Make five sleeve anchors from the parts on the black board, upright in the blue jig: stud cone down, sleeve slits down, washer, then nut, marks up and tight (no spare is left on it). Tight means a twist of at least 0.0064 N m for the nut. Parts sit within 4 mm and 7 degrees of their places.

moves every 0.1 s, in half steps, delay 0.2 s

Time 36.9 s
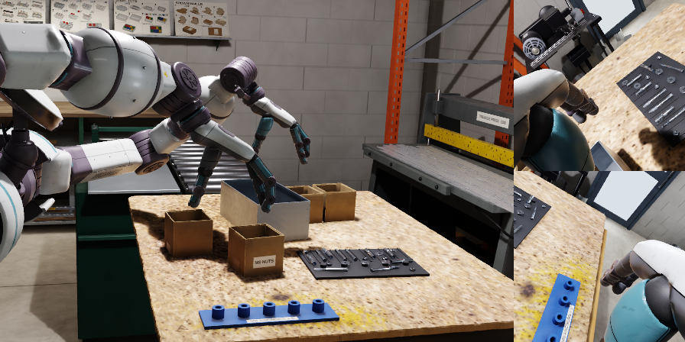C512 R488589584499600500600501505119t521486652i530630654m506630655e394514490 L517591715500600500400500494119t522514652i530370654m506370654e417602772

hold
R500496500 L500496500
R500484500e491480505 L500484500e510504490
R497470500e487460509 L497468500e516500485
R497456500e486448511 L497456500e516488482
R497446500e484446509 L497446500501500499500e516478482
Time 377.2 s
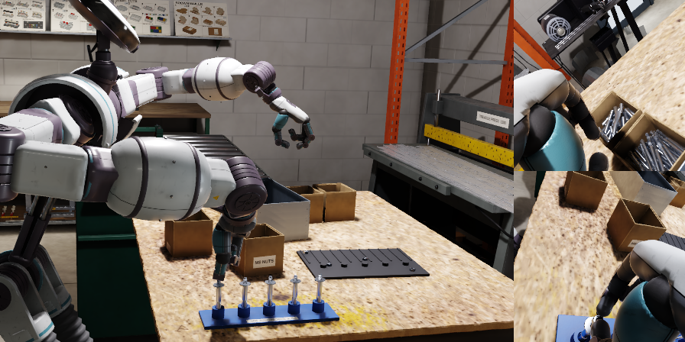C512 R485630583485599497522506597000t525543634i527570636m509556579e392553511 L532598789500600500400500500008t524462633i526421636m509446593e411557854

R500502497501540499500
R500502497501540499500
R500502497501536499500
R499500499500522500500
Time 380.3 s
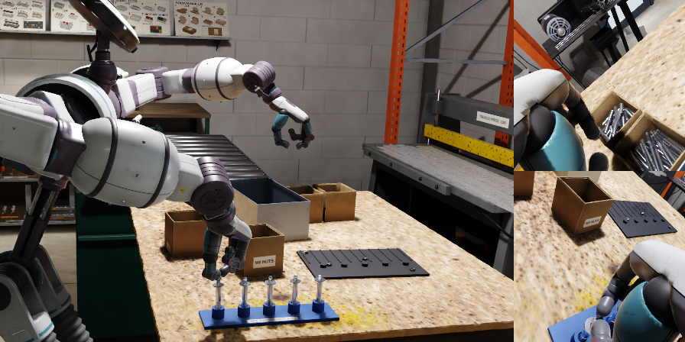C512 R485630583486599504560506580000t525542634i527570636m509556579e383540513 L532598789500600500400500500008t524462633i526421636m509446593e411557854

Rt500497500i499505500m500499504
Rt500494500i499508500m500499508
Rt500496499m500498509
Rt500499499i500504499m500500508
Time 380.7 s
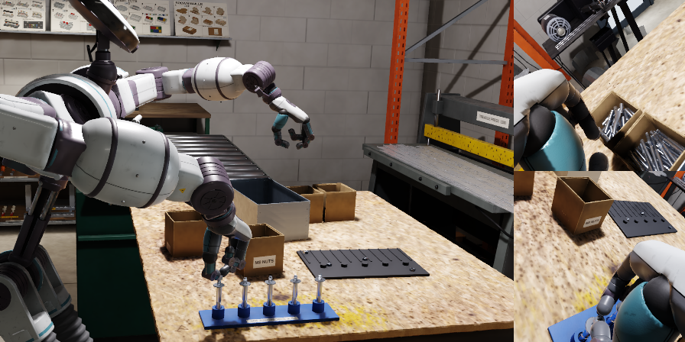C512 R485630583486599504560506580003t525540634i527572636m509555580e383540513 L532598789500600500400500500008t524462633i526421636m509446593e411557854

Rm500500506
hold
R500498500
R500496500
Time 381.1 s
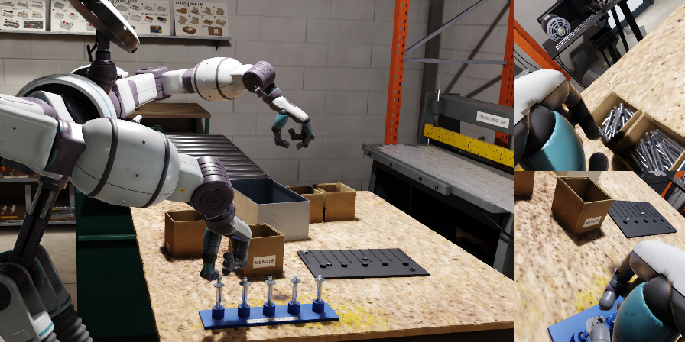C512 R485630583486599504560506580008t524538633i526579635m509554591e383540513 L532598789500600500400500500008t524462633i526421636m509446593e411557854

R500492500
R500480500
R500460500
R503440506500492500500
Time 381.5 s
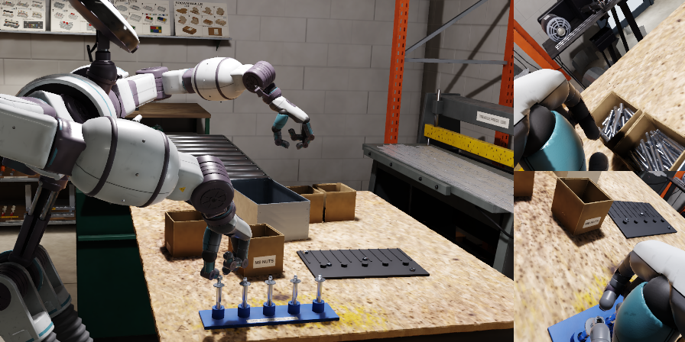C512 R485629583486599504560506580008t524538633i526579635m509554592e382539513 L532598789500600500400500500008t524462633i526421636m509446593e411557854

R505428514500478500500
R515440530500460497500
R525466550502448496500m500500501
R532488563503444497500
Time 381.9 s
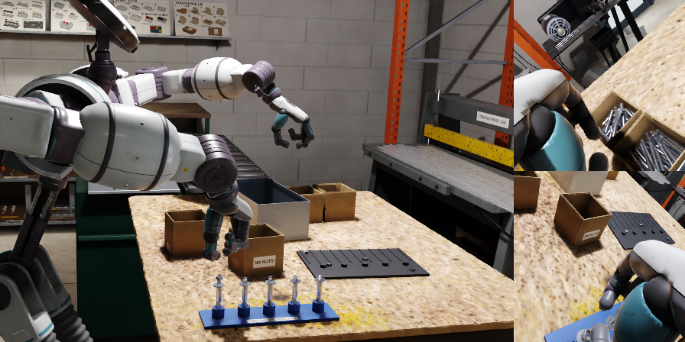C512 R485616585487599502551505586008t524538633i526579635m509554592e384543512 L532597790500600500400500500008t524462633i526421636m509446593e411557854

R535498569503444497500
R536500573503446497500e630632515
R534500577502446496500e636618531
R537498586503440494500e648612547
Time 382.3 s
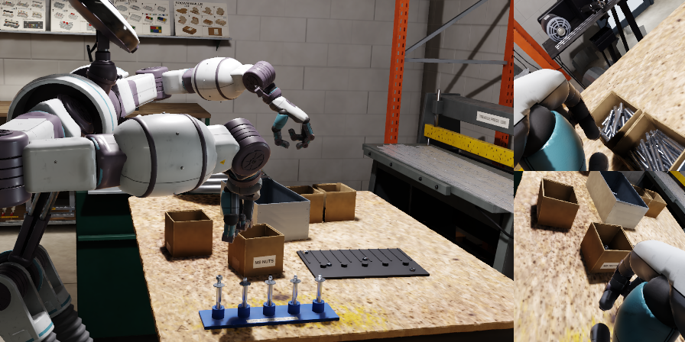C512 R492613598490600500514502599008t524538633i526579635m509554593e407569512 L532598789500600500400500500008t524462633i526421636m509446593e411557854

R538502588503438497500
R540504583503440497500
R540502583504440499500
R537500583504440499500
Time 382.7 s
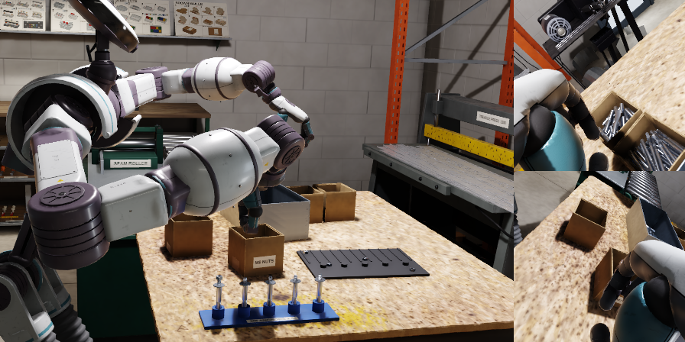C512 R500613615494600499472499596008t524538633i526579635m509554593e437590524 L532597789500600500400500500008t524462633i526421636m509446593e411557854

R536500585506440497500
R536500585506440497500e613510588
R537502583504440499500e606470578
R538500582506442500500e601442573
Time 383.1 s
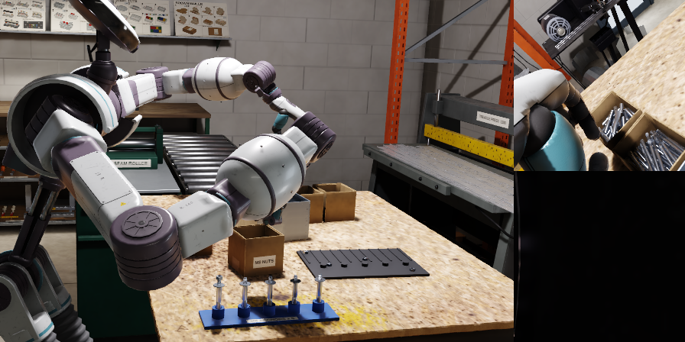C512 R508613632496600502433496575008t524538633i526579635m509554593e463599542 L532597789500600500400500500008t524462633i526421636m509446593e411557854

R538502582506442500500e595434578
R538500582506442500500e591428585
R537498583506440500500e585422590
R537502583504442502500e579420596
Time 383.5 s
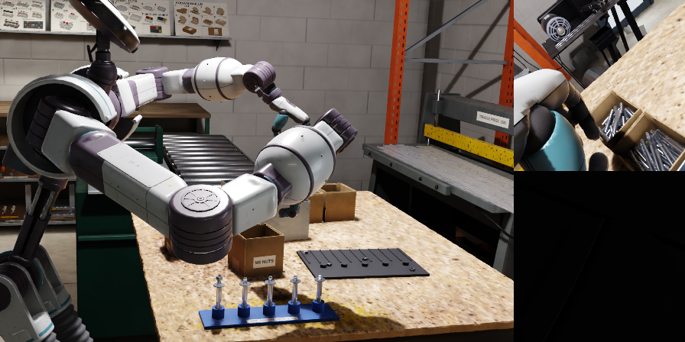C512 R515613647495600504410493544008t524538633i526579635m509554593e479590554 L532598789500600500400500500008t524462633i526421636m509446593e411557854

R538500582504442502500e572416603
R538498582506442503500e564414610
R538498582506440503500e557412619
R537502583504440502500e547412626
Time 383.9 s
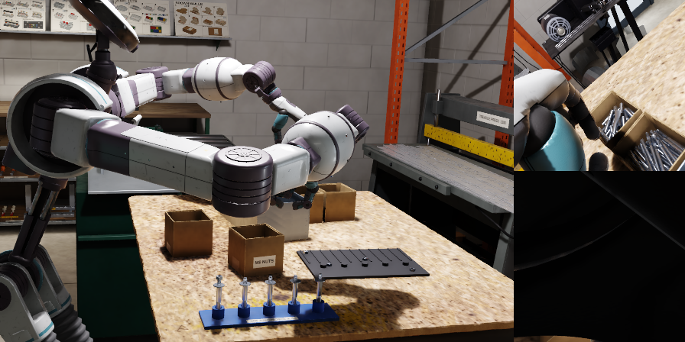C512 R523614665490599505400490502008t524538633i526579635m509554593e496573575 L532598789500600500400500500008t524462633i526421636m509446593e411557854

R537508583504442502500e535404631
R534524577503444503500e524414631
R526556560501450501500e516460611
R520584542503458500500e512510582
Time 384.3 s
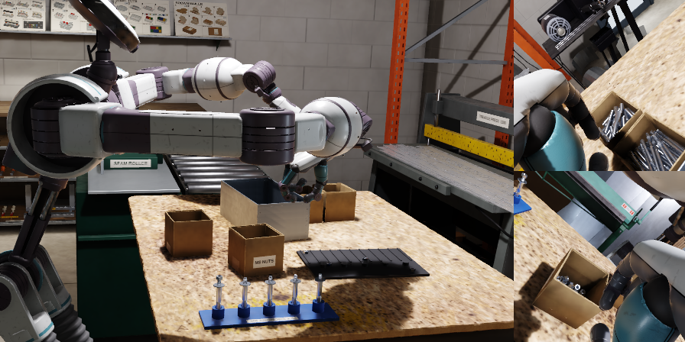C512 R531614682484599504410487459008t524538633i526579635m509554593e507554602 L532597789500600500400500500008t524462633i526421636m509446593e411557854

R512592522503470500500e507536548
R505584509501484499500e505540526
R500566503500494497500e503534509
R499544501e501524501
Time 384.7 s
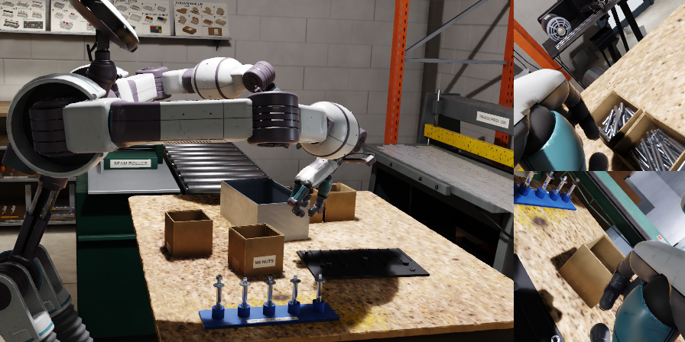C512 R536631691481598500428486432008t524538633i526579635m509554593e510555622 L532598790500600500400500500008t524462633i526421636m509446593e411557854

R499520501e499512496
Re500502500
hold
hold
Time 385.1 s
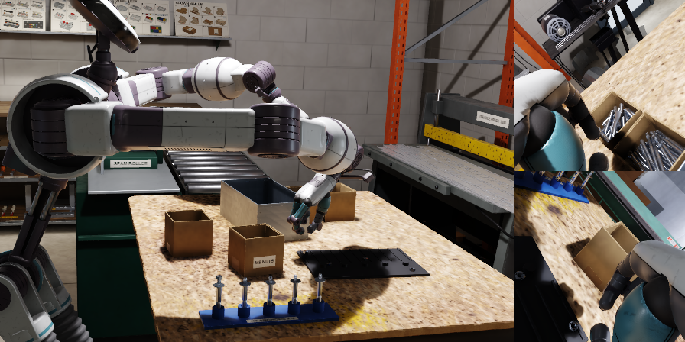C512 R536639692482598500429487431008t524538633i526579635m509554593e510558623 L532597789500600500400500500008t524462633i526421636m509446593e411557854

R500512494
R500524489501502499500
R502534484501504499500
R503536486
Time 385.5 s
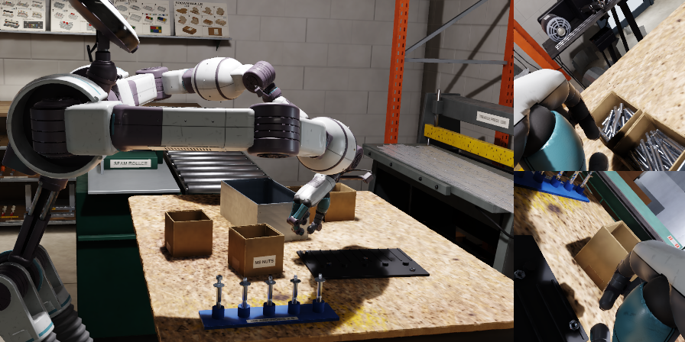C512 R536641691482598500429487431008t524538633i526579635m509554593e510559622 L532598789500600500400500500008t524462633i526421636m509446593e411557854

R502534490499502499500
R500530494e500510500
R500522500e500504503
R500514500
